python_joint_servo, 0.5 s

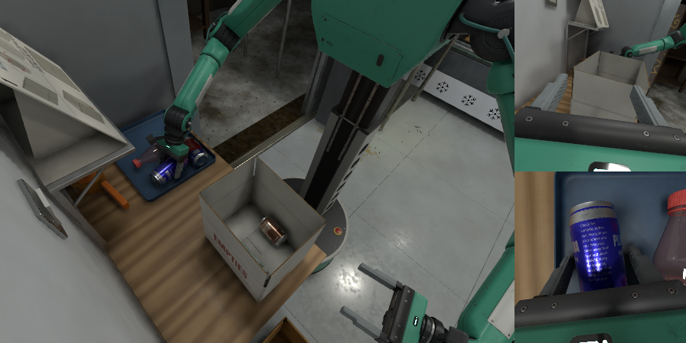R joints 12 39 -39 82 -146 47 17, 555 -344 834, 40 9 -91, 20 -98 -1, 79. L joints 4 49 -14 79 144 -76 76, 516 359 1107, 23 -97 0, -97 -23 0, 90. Torso joints 910. Base. Camera 794 288 1667, -47 -39 -79, -72 69 9
right.servo_j([0.205, 0.687, -0.678, 1.432, -2.555, 0.816, 0.290])
right.gripper.move(0.079)
left.servo_j([0.073, 0.863, -0.248, 1.384, 2.512, -1.332, 1.326])
left.gripper.move(0.090)
torso.move(0.910)
base.move(0.000, 0.000, 0.000)

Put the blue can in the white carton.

right.servo_j([0.206, 0.679, -0.680, 1.415, -2.559, 0.805, 0.285])
right.gripper.move(0.075)
